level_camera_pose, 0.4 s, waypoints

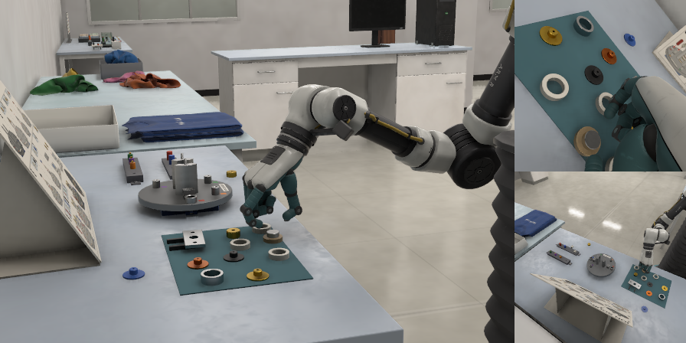R 18 379 1093, 0 100 0, -83 0 -56, 27, tips 16 17 106, 16 76 108, 7 43 74, -10 40 66, -21 39 59. Base. Camera 407, -1 25 97, 100 2 0
R504595523500600500417500444027t500500500i500500500m500500500r500500500l500500500 B500500500

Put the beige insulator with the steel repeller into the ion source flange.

R504590523500600500417500444028t499499500
